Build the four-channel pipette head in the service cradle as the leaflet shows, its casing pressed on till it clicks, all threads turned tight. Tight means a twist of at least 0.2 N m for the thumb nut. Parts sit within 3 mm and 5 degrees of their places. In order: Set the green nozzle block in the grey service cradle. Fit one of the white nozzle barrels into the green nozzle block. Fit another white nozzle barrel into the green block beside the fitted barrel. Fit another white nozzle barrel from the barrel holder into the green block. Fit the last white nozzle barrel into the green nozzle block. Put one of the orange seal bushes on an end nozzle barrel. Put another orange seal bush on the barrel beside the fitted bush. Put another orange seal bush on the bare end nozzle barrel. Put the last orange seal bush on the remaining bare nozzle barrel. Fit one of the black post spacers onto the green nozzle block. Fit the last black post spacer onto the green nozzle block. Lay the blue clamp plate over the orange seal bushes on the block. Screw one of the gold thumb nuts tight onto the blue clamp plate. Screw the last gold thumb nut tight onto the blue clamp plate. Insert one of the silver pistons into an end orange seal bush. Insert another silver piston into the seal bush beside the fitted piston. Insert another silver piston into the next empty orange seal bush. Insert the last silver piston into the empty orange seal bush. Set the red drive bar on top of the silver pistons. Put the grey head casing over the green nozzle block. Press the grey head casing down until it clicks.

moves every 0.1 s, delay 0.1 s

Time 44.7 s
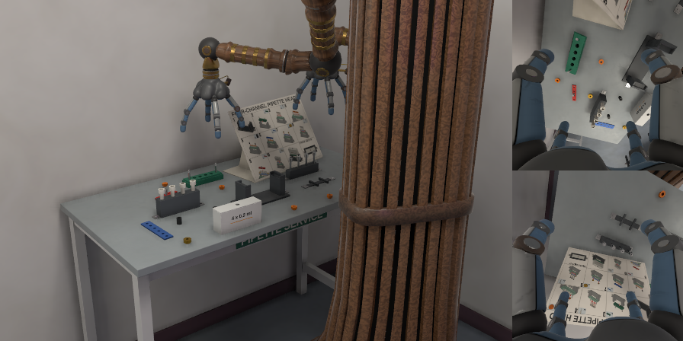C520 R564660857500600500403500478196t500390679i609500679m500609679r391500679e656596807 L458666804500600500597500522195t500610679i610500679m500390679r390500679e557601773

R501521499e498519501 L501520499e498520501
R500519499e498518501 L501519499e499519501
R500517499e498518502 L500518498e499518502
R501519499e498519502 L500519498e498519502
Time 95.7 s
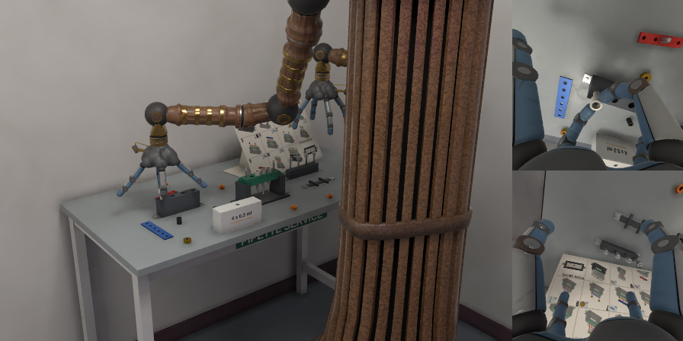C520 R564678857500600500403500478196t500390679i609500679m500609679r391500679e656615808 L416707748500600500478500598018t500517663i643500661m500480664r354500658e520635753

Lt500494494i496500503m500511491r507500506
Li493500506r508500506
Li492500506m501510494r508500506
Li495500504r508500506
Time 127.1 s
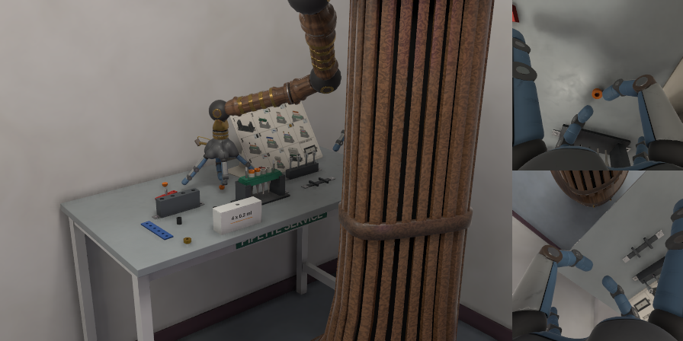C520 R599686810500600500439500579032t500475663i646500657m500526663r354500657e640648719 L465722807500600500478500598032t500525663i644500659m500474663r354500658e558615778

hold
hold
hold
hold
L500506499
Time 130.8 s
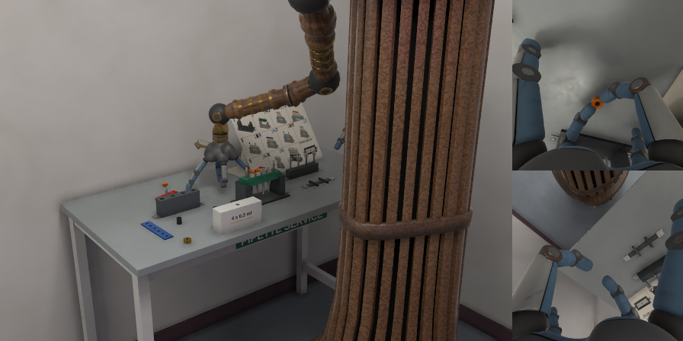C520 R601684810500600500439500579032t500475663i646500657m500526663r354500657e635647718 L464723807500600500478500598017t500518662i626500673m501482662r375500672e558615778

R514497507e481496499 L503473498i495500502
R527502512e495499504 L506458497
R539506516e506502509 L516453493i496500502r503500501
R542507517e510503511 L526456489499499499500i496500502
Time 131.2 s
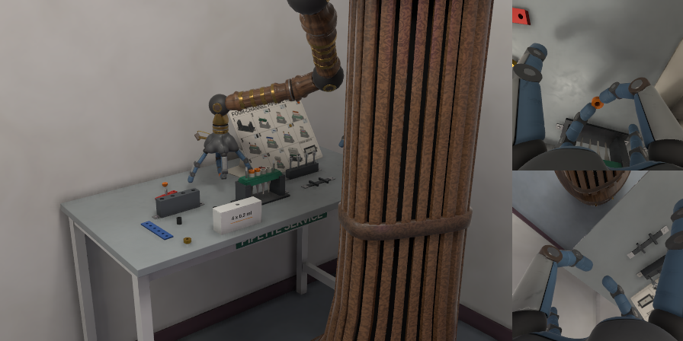C520 R609684814500600500439500579032t500475663i646500657m500526663r354500657e631646718 L466710806500600501478499598016t500518662i620500675m501482662r382500676e565610780

R536505514 L535464484499498499500
R526503510501500499500 L541473481499497500500
R513501504 L545482478499497500500
R503500500 L548488478499497499500
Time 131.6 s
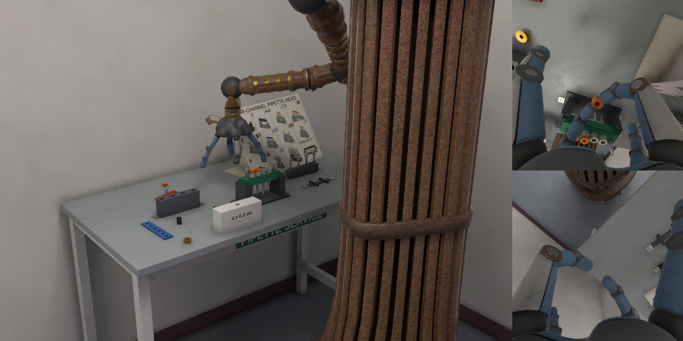C520 R623686820500600500439500579032t500475663i646500657m500526663r354500657e634647721 L481696799499600501475499597016t500518662i616500677m501482662r384500677e584604776

L548490477
L546491478499498499500
L540494481499497499500
L532500485
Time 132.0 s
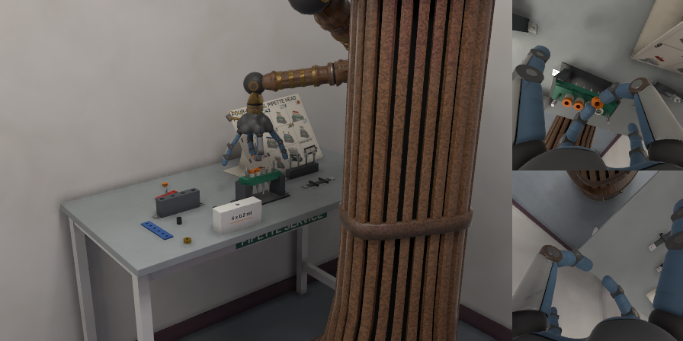C520 R623686820500600500439500579032t500475663i646500657m500526663r354500657e634647721 L501692790499600501472499596016t500518662i616500677m501482662r384500677e602597767

L520509490499499499500
L510515495
L502512497m498507496r501500500
hold
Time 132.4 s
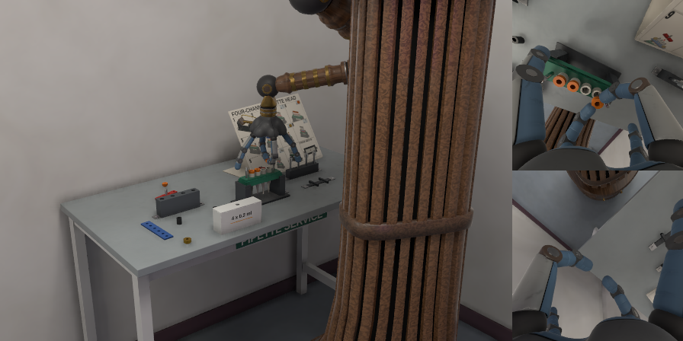C520 R623686820500600500439500579032t500475663i646500657m500526663r354500657e634647721 L509696787500600500470500595016t500518662i616500677m501482662r384500677e606597764

hold
hold
hold
R500499499
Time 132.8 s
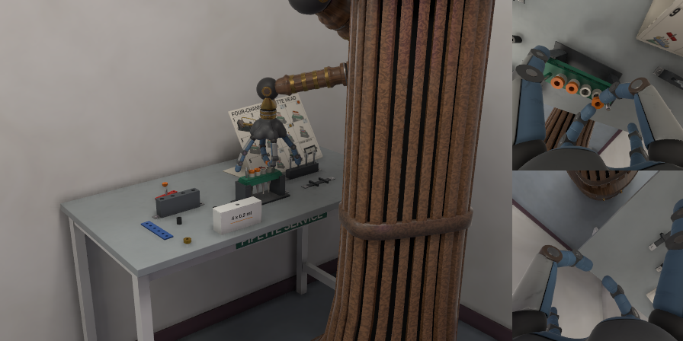C520 R623686820501600500439500579032t500475663i646500657m500526663r354500657e634647721 L509696786500600500470500595016t500518662i616500677m500482662r385500677e606597764

L500500499
R499499499 L499501499
hold
hold
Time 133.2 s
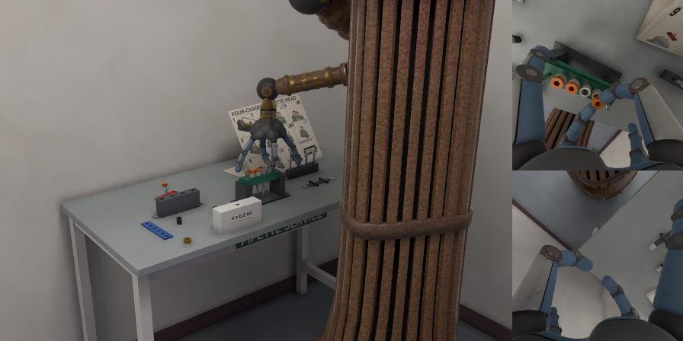C520 R623686820501600500439500579032t500475663i646500657m500526663r354500657e634647721 L509697786500600500470500595016t500518662i616500677m500482662r385500677e606597764

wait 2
L499502498
L499504498
L500505498
L500505499
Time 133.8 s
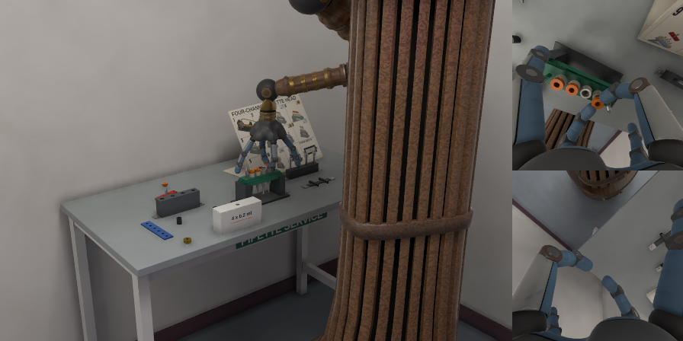C520 R623686820501600500439500579032t500475663i646500657m500526663r354500657e634647721 L509698786500600500470500595016t500518662i616500677m500482662r385500677e605597764

L500505499
L500505499
L500505500
hold
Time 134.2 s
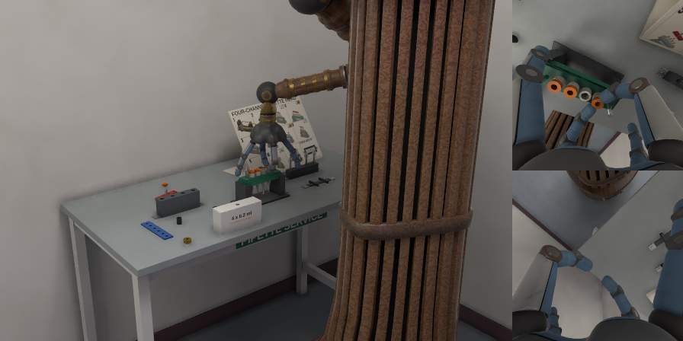C520 R623686820501600500439500579032t500475663i646500657m500526663r354500657e634647721 L509700786500600500470500595016t500518662i616500677m500482662r385500677e605598764

L499500499
hold
hold
L500500499
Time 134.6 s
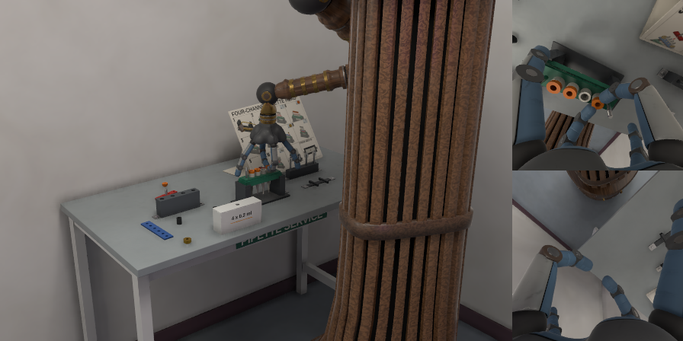C520 R623686820500600500439500579032t500475663i646500657m500526663r354500657e635647721 L509700786500600500470500595016t500518662i616500677m499482662r385500677e605598764

hold
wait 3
Lt500497498m500506497
L499500499t500499499m500503499
L499500499501499500500t500501500m500499500
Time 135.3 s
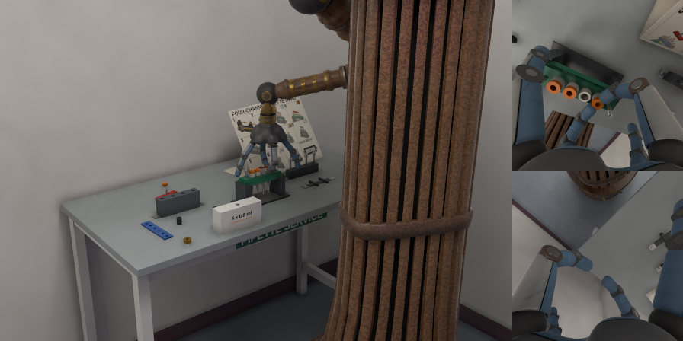C520 R623686820501600500439500579032t500475663i646500657m500526663r354500657e635647721 L509700786500600500470500595017t500518662i616500677m500482663r385500677e605598764

Lt500501500
L500500499500500500500t500502500m500498500
L500498499t500502500m500498500
L500487499t500505500i504500498m500495500r496500498
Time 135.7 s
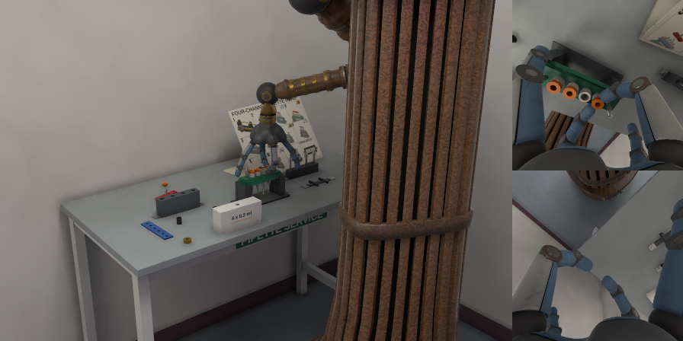C520 R623686820501600500439500579032t500475663i646500657m500526663r354500657e634647721 L509700786500600500470500595021t500520662i616500677m500480663r385500677e605598764

L499474499500501500500t500505500i516500491m500495500r483500491
L497461500500503500500i522500487m500496500r479500489
L493455500500505500500i519500488r483500490e501491507
L483460503500512500500i514500489r486500489
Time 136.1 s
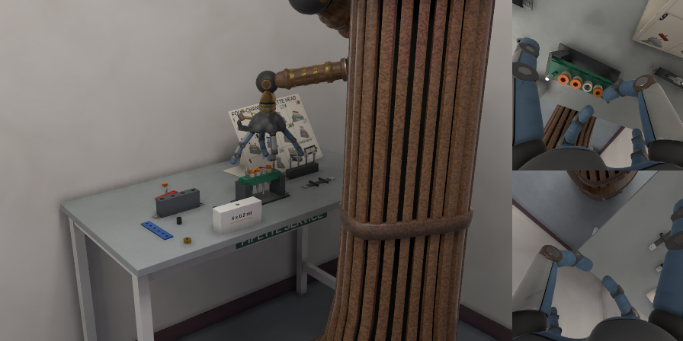C520 R623686820501600500439500579032t500475663i646500657m500526663r354500657e634647721 L507685787500600500474500596031t500525662i636500666m500475663r365500667e607593766

L472472506500520500500i509500493m500499500r490500492
L460489510500527499500i506500495r492500493
L452504512500532500500i503500497
L449513512500535500500
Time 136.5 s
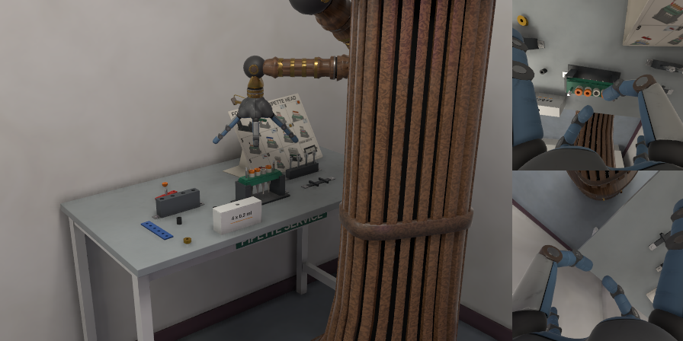C520 R623686820500600500439500579032t500475663i646500657m500526663r354500657e635648721 L492679791500600500511500599031t500525662i644500660m500474663r356500658e593604769

L449517512500536500500i503500497r499500499
L450519513501536500500i503500497
L450519512502536500500i503500497r499500500
L450519512502536500500i503500497
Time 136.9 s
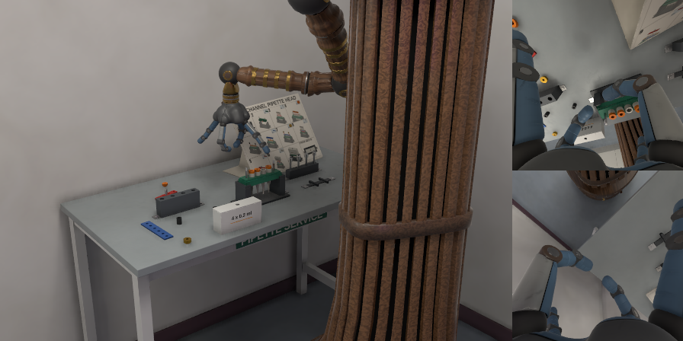C520 R623686820501600500439500579032t500475663i646500657m500526663r354500657e634647721 L470686798501600499561500579032t500525662i641500662m500474663r354500657e570619769

L450519512501536501500i503500497
L450519513502535501500i503500497
L451519512502535501500e448507501
L452519512502535501500i503500497e451501504
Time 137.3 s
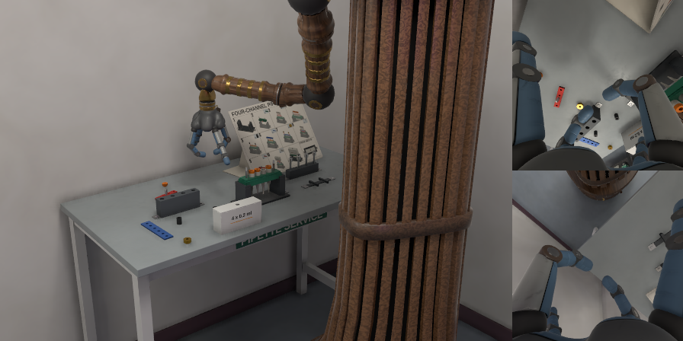C520 R623686820501600500439500579032t500475663i646500657m500526663r354500657e634647721 L449694804501600499593500536032t500525662i638500664m500474663r354500658e546626768

L453518513502535501500e451499504
L453517512502534501500i505500496e450497503
L453517512502534501500e450493503
L453517512502534502500e449489503
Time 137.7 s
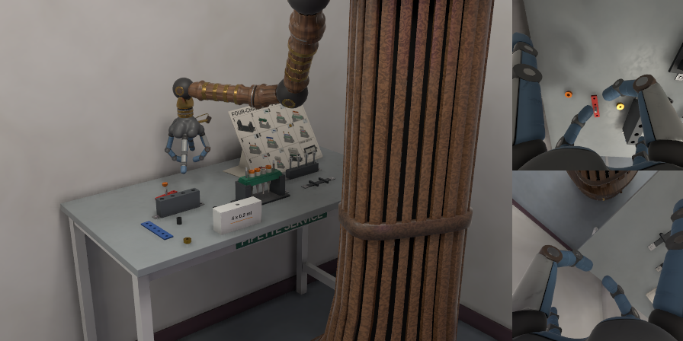C520 R622686820501600500439500579032t500475663i646500657m500526663r354500657e634647721 L428702810501600499599498485032t500525662i640500663m500474663r354500658e523624770

L454518512502533502500i505500496e448486502
L460524511502529501500i504500496
L468531509501524501500
L480532505501515502500i504500496
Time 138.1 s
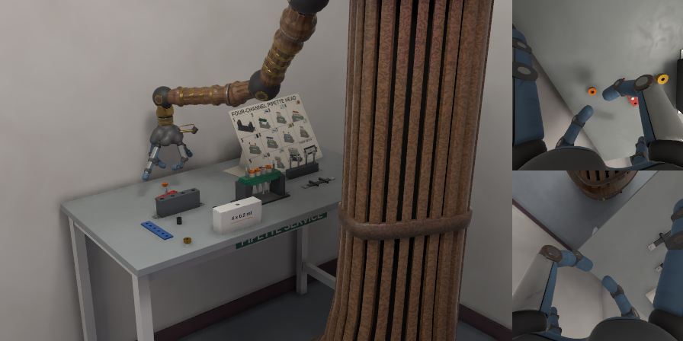C520 R622686820501600500439500579032t500475663i646500657m500526663r354500657e634647721 L410713815501600499583498444032t500525662i642500661m500474663r354500658e500617770

L492527502502507502500
L500517500
L502506499
hold
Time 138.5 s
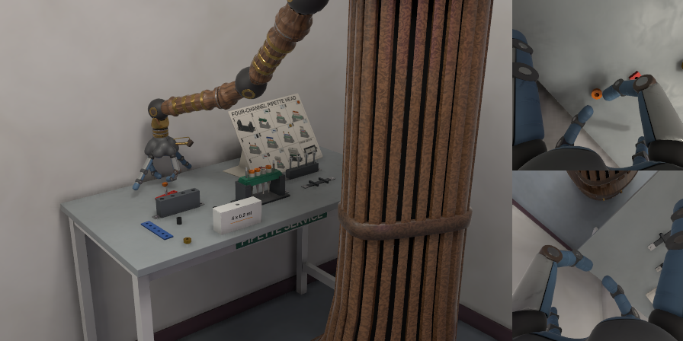C520 R622686820501600500439500579032t500475663i646500657m500526663r354500657e634647721 L408722815500600500579500439032t500525662i642500661m500474663r354500658e495616768

hold
hold
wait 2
L502498499
L503498499
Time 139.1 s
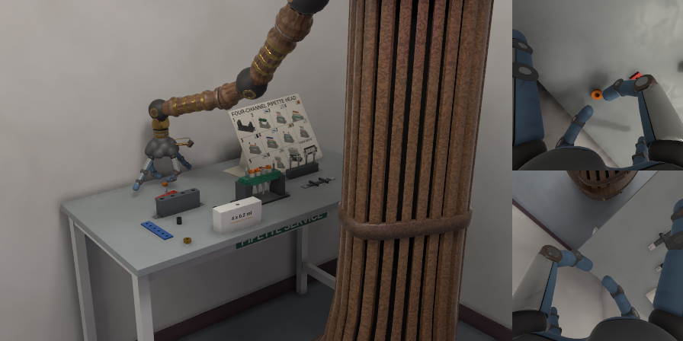C520 R622686820501600500439500579032t500475663i646500657m500526663r354500657e634647721 L408722815500600501579501439032t500525662i642500661m500474663r354500658e495616768

hold
hold
hold
L502505500
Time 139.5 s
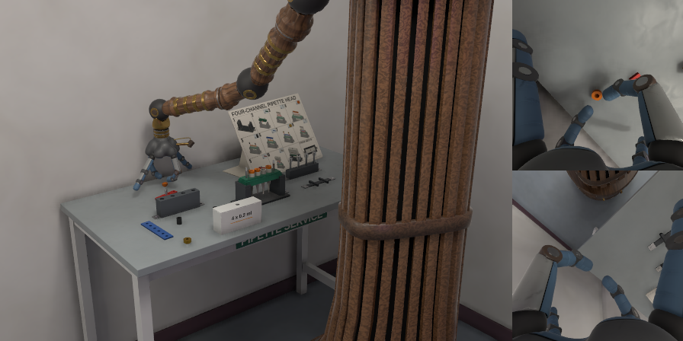C520 R622686820501600500439500579032t500475663i646500657m500526663r354500657e634647721 L408722815500600501579501439032t500525662i642500661m500474663r354500658e496616768

L502511500
L502512500499500500500
L501510500
L502505500500500500500
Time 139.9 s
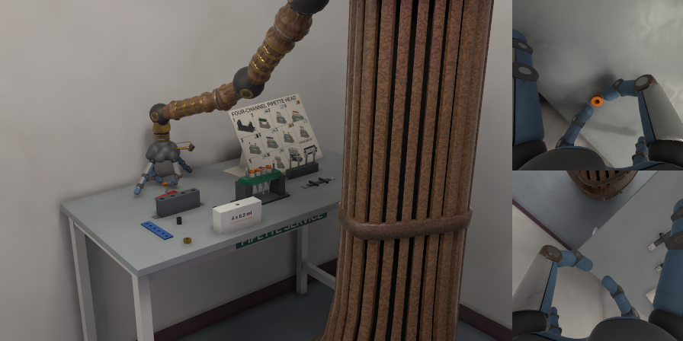C520 R622686820501600500439500579032t500475663i646500657m500526663r354500657e634647721 L409727816500600499579500439032t500525662i642500661m500474663r354500658e492615767

hold
hold
hold
hold
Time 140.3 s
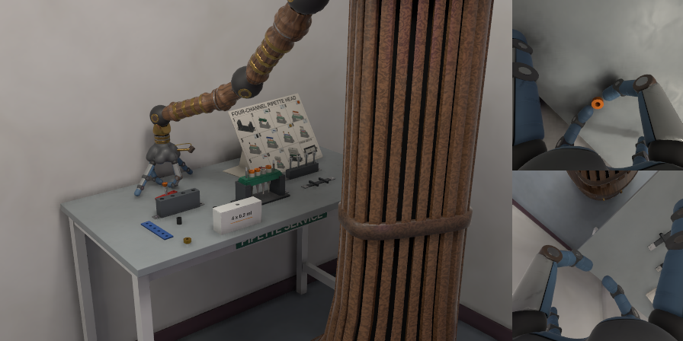C520 R622686820501600500439500579032t500475663i646500657m500526663r354500657e634647721 L409728816500600500579500439032t500525662i642500661m500474663r354500658e491615767

L501499499t500496500i504500497m500505500
hold
L501498499t500496500m500505500
Lt500496501m500505500
Lt500496501m500505500
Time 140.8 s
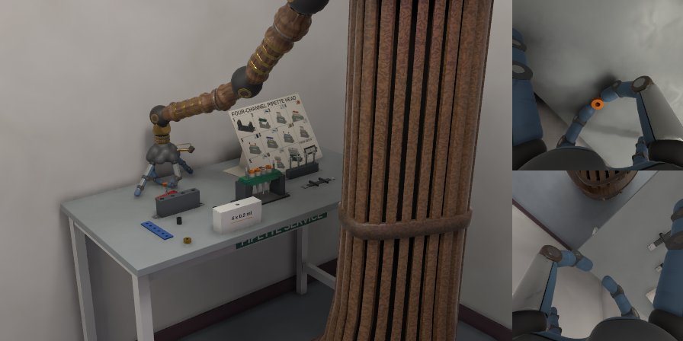C520 R622686820501600500439500579032t500475663i646500657m500526663r354500657e634647721 L409728816500600500579500439022t500521662i646500658m500479663r354500658e491615767

Lt500495500m500505500
Lt500499499m500501499
Lt500498497i497500502m500504496r502500501
Lt500496496i493500506m500507494r506500505
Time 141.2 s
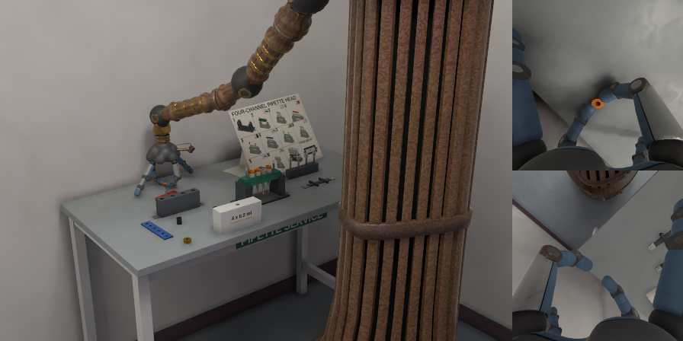C520 R622686820501600500439500579032t500475663i646500657m500526663r354500657e634647721 L409728816500600500579500439018t500519663i646500658m500481663r354500658e491615767

Li492500506m500508495r507500506
Li492500506r508500506
Li492500506r508500506
L502491499i492500505m501506496r508500506
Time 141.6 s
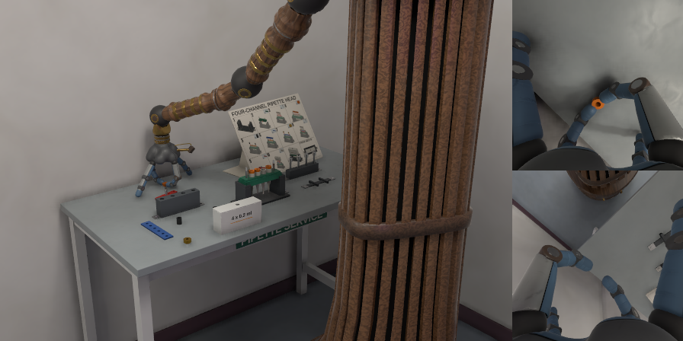C520 R622686820501600500439500579032t500475663i646500657m500526663r354500657e634647721 L409728816500600500579500439016t500518662i637500665m499483662r363500665e491615767

L502479499i492500505r508500505
L508470497i492500505r508500505
L519467493500501500500i492500505r508500505e536513505
L532470489500502500500i492500505r508500505e544519500
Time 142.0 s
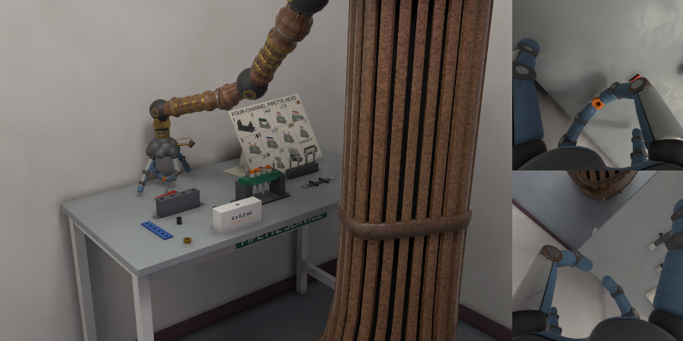C520 R622686820501600500439500579032t500475663i646500657m500526663r354500657e634647721 L411719815500600500579500439016t500518662i627500671m500483662r372500671e503619769

L543477485499504500500i491500504r507500504e549524490
L551484482499504499500t500495497i493500504r504500502e549526481
L552487481499504499500e546525475
L550487482499504499500i497500501r502500501e541523471
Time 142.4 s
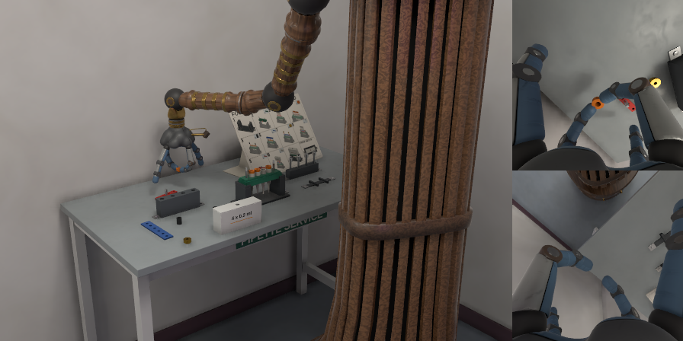C520 R623686820501600500439500579032t500475663i646500657m500526663r354500657e634647721 L429709809499600500576501435016t500518662i618500676m500483662r380500676e525631760

L548488483499504499500e534520469
L546489484499503499500
L543490485500503498500
L541491485500503498500e510519454
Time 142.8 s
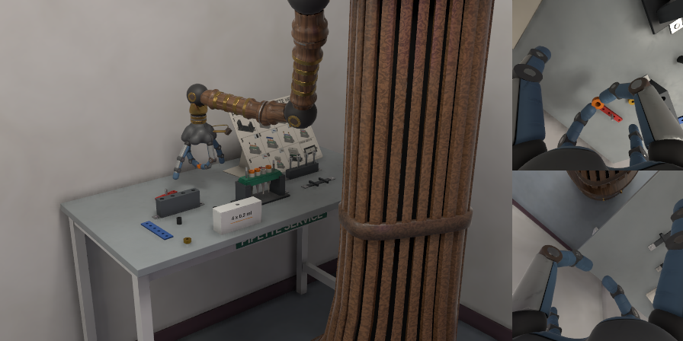C520 R622686820501600500439500579032t500475663i646500657m500526663r354500657e634647721 L449704802499600500573501431016t500518662i615500677m500482662r381500676e539640743

L540491485499503498500e500518448
L538491485499503499500e490516445
L537491486500503498500e483512444
L537491486500503498500
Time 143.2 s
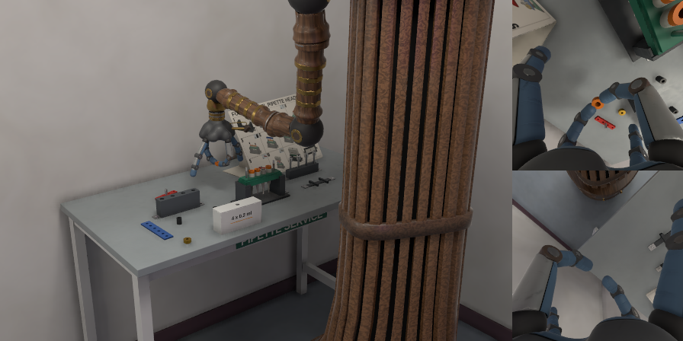C520 R623686820501600500439500579032t500475663i646500657m500526663r354500657e635647722 L466699796498600500569501428016t500518662i615500677m500482662r381500676e535648717

L537490486500503498500
L537491486500503498500e474500457
L539491485500503498500e479498463
L546489484500503498500e476495463
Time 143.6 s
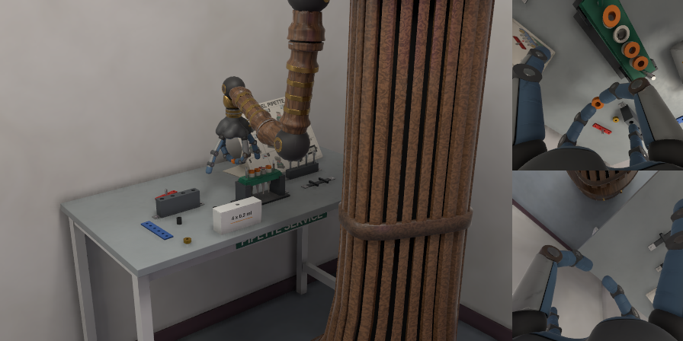C520 R622686820501600500439500579032t500475663i646500657m500526663r354500657e635647722 L481695791499600500566501425016t500518662i615500677m500482662r381500676e522648696

L549488483499504499500e477494467
L545492483499504499500
L535500487500503498500
L521510492
